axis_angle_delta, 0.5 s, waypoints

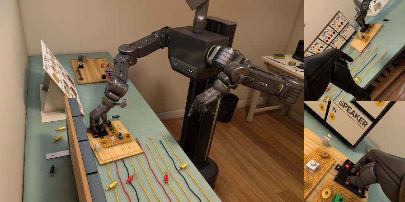R 665 65 33, 1 10 -99, 98 -18 0, 3, tips 13 28 105, 13 51 105, 5 37 63, -8 34 56, -18 33 50. L 379 361 181, 0 0 -100, -91 42 0, 60, tips 13 11 103, 13 -88 104, 5 -36 62, -9 -33 56, -18 -33 51. Base. Camera 1073 869 679, -57 -66 -48, -78 62 8

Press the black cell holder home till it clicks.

right position: -0.1 0.1 -1.5; rotation: -0.71 -0.61 0.36 0.4; thumb: 0.0 0.0 0.0; index: 0.0 -0.1 0.0; middle: 0.0 0.0 0.0; ring: 0.0 0.0 0.0; little: 0.0 0.0 0.0
left position: -0.1 0.0 0.0; gripper: 6.0; thumb: 0.1 -0.1 0.0; index: 0.0 -0.1 0.0; middle: 0.0 0.0 0.1; ring: 0.0 0.0 0.0; little: 0.0 0.0 0.0
base: 0.0 0.0 0.0
